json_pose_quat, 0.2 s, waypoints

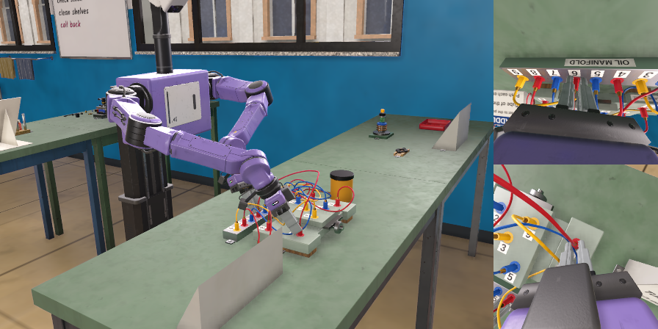R 718 -263 70, 44 28 -85, 55 -84 1, 12. L 523 -155 47, 50 -15 -85, 28 96 0, 12. Base. Camera 1250 -1314 605, -52 80 -29, 84 54 -3
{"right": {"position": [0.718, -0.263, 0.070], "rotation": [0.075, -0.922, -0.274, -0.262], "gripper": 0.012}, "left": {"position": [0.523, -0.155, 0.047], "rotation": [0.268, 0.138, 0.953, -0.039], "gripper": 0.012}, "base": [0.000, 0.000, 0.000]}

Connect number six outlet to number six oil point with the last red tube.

{"right": {"position": [0.719, -0.263, 0.066], "rotation": [0.075, -0.925, -0.276, -0.248], "gripper": 0.000}, "left": {"position": [0.524, -0.155, 0.045], "rotation": [0.256, 0.139, 0.956, -0.037], "gripper": 0.000}}
